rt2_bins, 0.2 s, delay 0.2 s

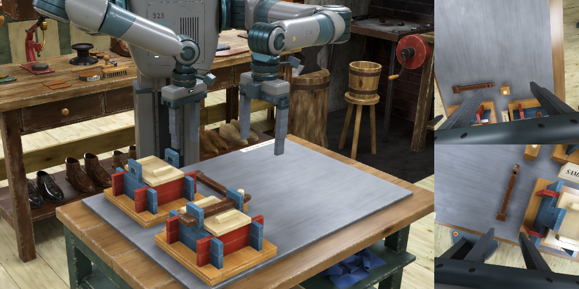R 488 -45 126, -1 -1 -100, 54 -84 0, 60. L 696 110 192, 0 -1 -100, 91 41 0, 114. Base. Camera 1963 -327 740, -89 23 -38, 24 97 1

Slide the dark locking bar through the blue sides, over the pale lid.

0 128 129 122 129 128 127 136 128 128 128 128 128 128 27 128 128 128
